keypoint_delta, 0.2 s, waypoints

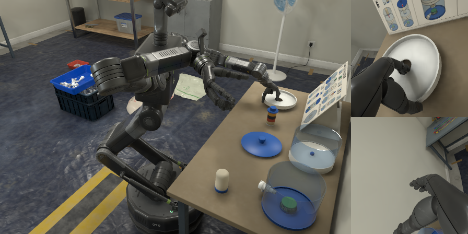R 175 409 740, 87 16 -46, -49 22 -84, 96, tips 15 -12 123, 21 106 124, 4 106 125, -13 107 122, -28 104 102. L 552 909 1494, -7 100 -2, -97 -7 -23, 75, tips 15 -6 126, 23 -97 127, 7 -96 125, -10 -40 64, -21 -39 57. Base. Camera 940, -2 56 83, 100 3 0

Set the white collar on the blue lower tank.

R500500500500500500500500500 L500458500516501503486499496t502457491i500522501m499524497r500500497l501499497 B500500500
